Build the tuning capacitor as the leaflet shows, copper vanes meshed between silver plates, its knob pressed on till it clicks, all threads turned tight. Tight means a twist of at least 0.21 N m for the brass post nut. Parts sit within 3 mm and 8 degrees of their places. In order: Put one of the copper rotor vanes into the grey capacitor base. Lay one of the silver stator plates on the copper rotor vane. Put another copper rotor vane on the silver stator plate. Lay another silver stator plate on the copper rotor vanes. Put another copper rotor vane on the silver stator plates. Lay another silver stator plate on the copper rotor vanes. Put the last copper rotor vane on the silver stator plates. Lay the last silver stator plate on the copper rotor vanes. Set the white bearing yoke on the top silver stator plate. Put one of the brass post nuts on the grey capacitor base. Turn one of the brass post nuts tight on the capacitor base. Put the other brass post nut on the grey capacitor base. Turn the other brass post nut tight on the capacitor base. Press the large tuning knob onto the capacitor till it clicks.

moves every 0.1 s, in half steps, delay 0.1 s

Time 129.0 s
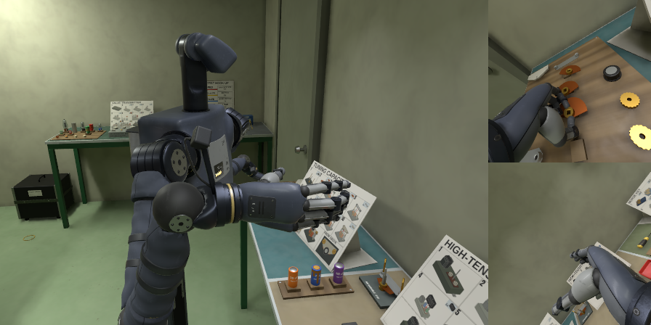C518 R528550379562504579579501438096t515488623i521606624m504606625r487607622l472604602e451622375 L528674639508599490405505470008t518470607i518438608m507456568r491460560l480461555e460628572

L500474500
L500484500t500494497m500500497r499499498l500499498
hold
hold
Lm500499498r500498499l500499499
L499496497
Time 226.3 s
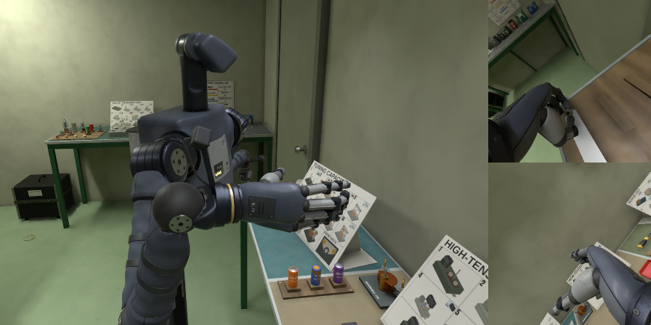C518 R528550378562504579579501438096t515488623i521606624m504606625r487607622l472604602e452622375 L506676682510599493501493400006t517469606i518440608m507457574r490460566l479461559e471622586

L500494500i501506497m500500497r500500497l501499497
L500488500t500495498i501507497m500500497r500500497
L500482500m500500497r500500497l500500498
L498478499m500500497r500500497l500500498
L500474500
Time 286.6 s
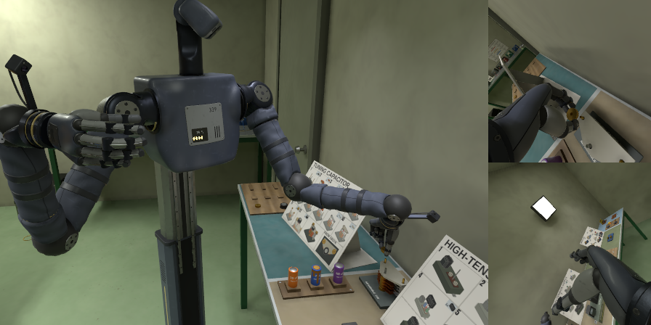C518 R456527380594504533533501406096t515488623i521606624m504606625r487607622l472604602e390599418 L613648478500600500479500402020t515472625i524436625m506437625r490457556l478458551e544605502

L502518496500500502500
L502522496
L502520496
L502520498498500500500
L500518500
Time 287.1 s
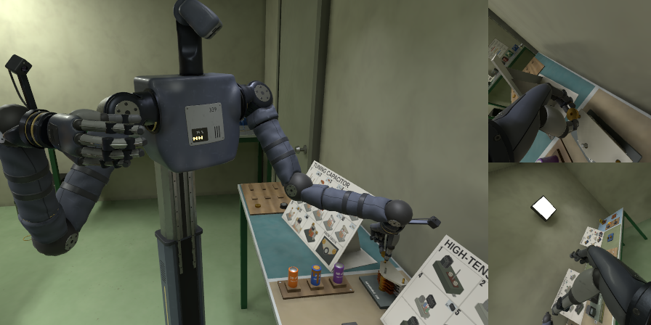C518 R456527380594504533533501406096t515488623i521606624m504606625r487607622l472604602e390599418 L614652477499600501479500402020t515472625i524436625m506437625r490457556l478458551e545604501

L500516500
L500512500
L500506500
hold
hold
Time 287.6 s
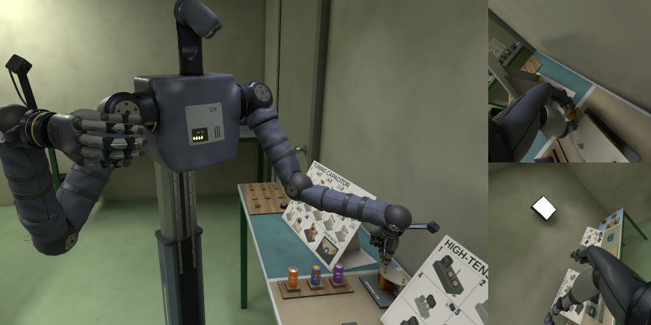C518 R456527380594504533533501406096t515488623i521606624m504606625r487607622l472604602e390599418 L614656477499600500479500402020t515472625i524436625m506437625r490457556l478458551e545604501

L500502500500536500500e488522534
L500502500500574500500
L500500500500588500500
L500500500500590500500e485532596
L500500500500590500500
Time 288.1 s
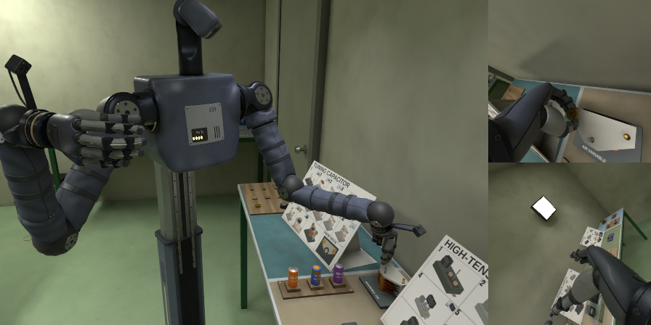C518 R456527380594504533533501406096t515488623i521606624m504606625r487607622l472604602e390599418 L614656477499600500440500420020t515471625i524436625m506437625r490457556l478458551e540610512

L500500500500588500500e503512604
L500500500498588500500
L500500500498588500500
L500500500500588500500
L500500498500582500500t501489497i499505499m500507497
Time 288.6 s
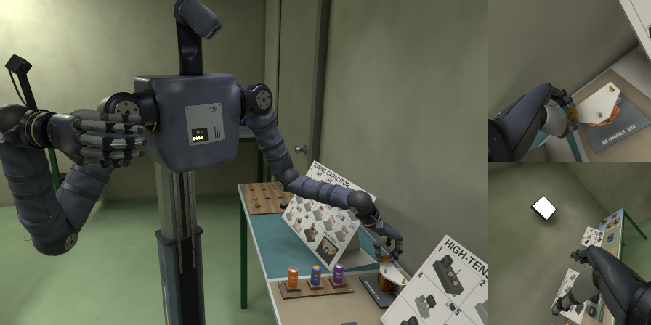C518 R456527380594504533533501406096t515488623i521606624m504606625r487607622l472604602e390599418 L614656477500600501400500499020t515471625i524436625m506437625r490457556l478458551e541613540

L500500498498552500500t500496499i500502499m500502499
L500500500498514500500t500501500i500499500m500499500
L500500500500468500500t500502500i500498500m500498500e490512472
L500500498500430500500t500503500i500497500m500497500
L500500498500412500500t500503500i500497500m500497500
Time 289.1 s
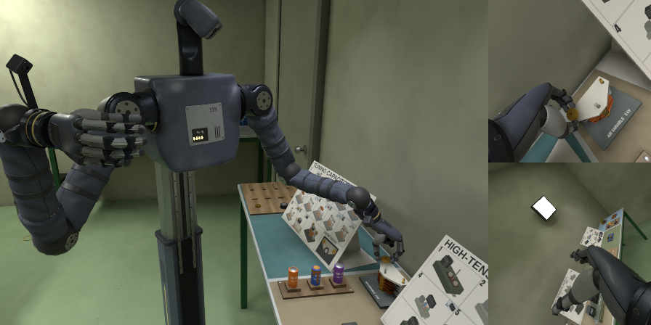C518 R456527381594504533533501406096t515488623i521606624m504606625r487607622l472604602e390599418 L614656477500600501402500520024t515474625i524434625m506436625r490457556l478458551e544610549

L500500500500408500500i500499500
L500500502502408500500m500498500r500501501l500500501
L502500502502408500500m500498500r500502502l500501502e503490400
L502498500502410500500i500499500r500501504l500501503
L500498500502410500500t500494500i500503501m501504500r500502509l501503508
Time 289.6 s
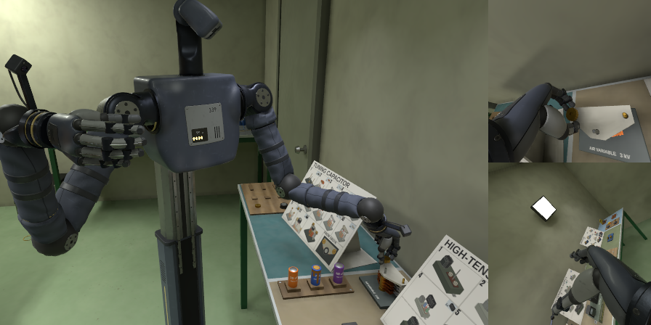C518 R456527380594504533533501406096t515488623i521606624m504606625r487607622l472604602e390599418 L614656477499600500424499435030t515476625i524432625m506431625r490458557l478459552e540613523

L498500500502410500500t500495499i500501500m501502499
L498498500502416500500t500491498i500503499m500504499r500501503l501501503
L500498500502446500500t501487496i499505498m500505498r500500497l501499498
L500500502500486500500t501486496i499506498m500506498r500500497
L500500504500534500500t502488497i499506499m500506498r500500497l501499497
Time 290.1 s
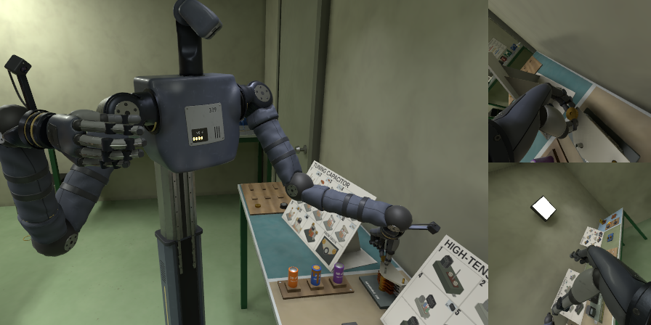C518 R456527380594504533533502406096t515488623i521606624m504606625r487607622l472604602e390599418 L614656477499600500479500402021t514470624i524434625m506434625r490460563l479461557e545604502

L500498504500570500500r500500497
L502498502500586500500l500500498e477540586
L502500502500590500500t500488497r500499497l500500498
L502500502500592500500
L502500500500592500500r500499497l500499498
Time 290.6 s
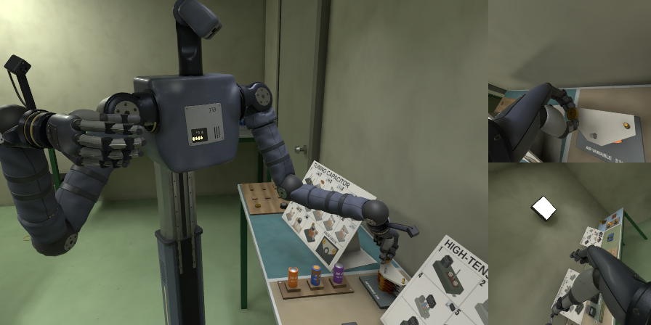C518 R456527380594504533533501406096t515488623i521606624m504606625r487607622l472604602e390599418 L614656477499600501423500436021t516471624i523435625m506436624r490459559l479460554e540612518

L502500500500592500500e505502604
L500500500498592500500
L500500500498590500500r500499499l500499499
L500500500498584500500t500490498i500503499m500503499
L500500500498556500500t500497500i500501500m500501500e526476560
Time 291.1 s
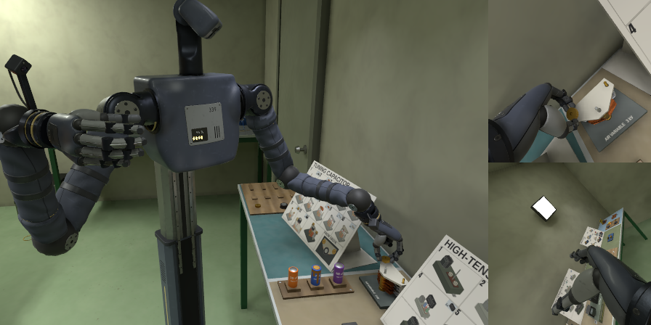C518 R456527380594504533533501406096t515488623i521606624m504606625r487607622l472604602e390599418 L614656477499600502401499513021t515471624i523435625m506435624r490458556l478458552e542612544

L500500500498516498500t500501500i500499500m500499500r500501500l500501501
L502500498500468500500t500502500i500498500m500498500
L502500498500432500500t500502500i500498500m500497500
L500500498500414500500m500498500
L500500498500410500500e481514402
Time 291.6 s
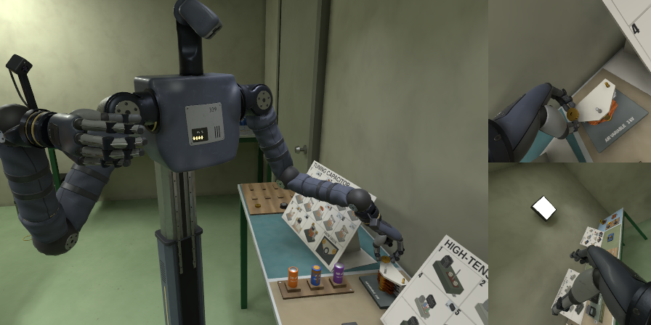C518 R456527380594504533533501406096t515488623i521606624m504606625r487607622l472604602e390599418 L614656477499600501400499496027t515474625i524433625m506433625r490459556l478459552e542612543

L500498500502410500500
L500498500502410500500t500501500i500499500r500500503l501500502
L500500500502410500500m500499500r500500504l500500503
L500500500502410500500t500496500i500503500m500503501r500501509l501502507
L500498500502410500500t500495499i500501500m500501500
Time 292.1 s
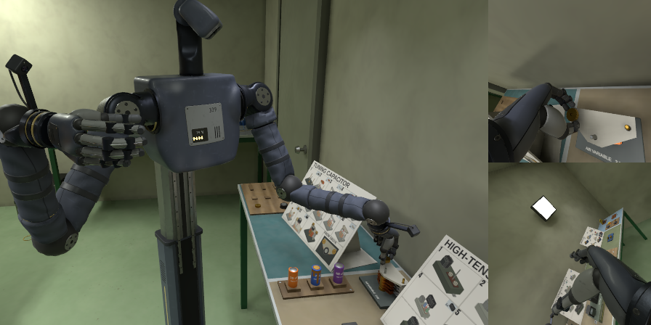C518 R456527380594504533533501406096t515488623i521606624m504606625r487607622l472604602e390599418 L614656478499600500436499423028t515475625i524432625m506432625r490459560l478459555e540612517

L500498498502416500500t500491498i499503499m500502499r500500502l501501502
L500498500500448500500t502487496i499504498m500503498r500500497l501500497
L500500502500486500500t502487497i499505499m500505499l501500497
L500500504500534500500m500505498r500500497l501500497e490520534
L500498504500570500500i500505499r500500497l500500498
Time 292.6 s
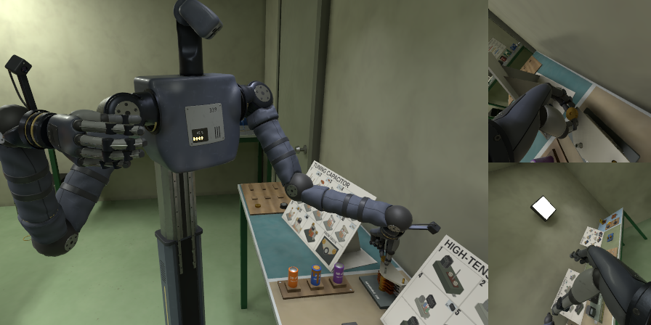C518 R457527380594504533533502406096t515488623i521606624m504606625r487607622l472604602e390599418 L614656477498600500475499403021t515470624i523434625m506434624r491460562l479461556e545604501

L500500502500588500500t501488497i500506499m500505499l500500498
L502500502500592500500r499500497l500499498
L502500502500592498500t499487497i499505499l500499498
L502500500500590498500e497516604
L502500500500592500500m500503498r500499498l500499498
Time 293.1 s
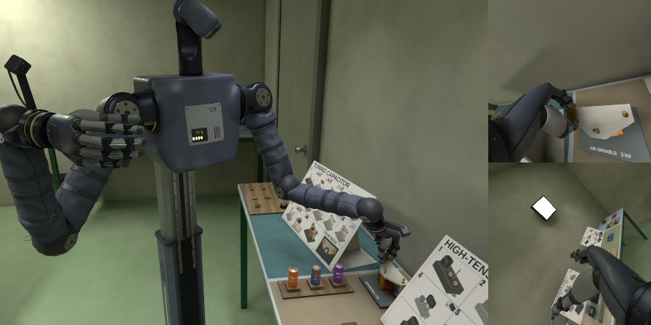C518 R456527380594504533533501406096t515488623i521606624m504606625r487607622l472604602e390599418 L614656477499600501414500450021t515471624i524435625m506435625r490460558l479460553e539613522

L502500500500592500500t500488497i499504499
L502500500498592500500t500489497i500503499m500502499r500499499l500499499
L502500500498586500500t500492498i500502500r500499500
L500500500498556500500t500497499i500501500m500501500r500500501
L502500500498516500500t500501500i500499500m500499500l500501500
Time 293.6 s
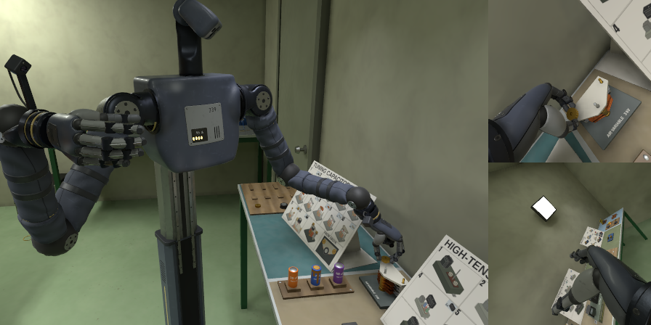C518 R456527381594504533533501406096t515488623i521606624m504606625r487607622l472604602e390599418 L614656477500600502403500526022t515471624i524435625m506435624r490459557l478459551e543611548

L502500498500468500500t500502500i500498500m500498500r500501500e488510472
L500500498500432500500t499503500i500497500m500497500
L498500498500416500500m500499500
L500500498500410500500t500501500i500499500
L500500498502410500500t500501500m500499500r500500503l500500503
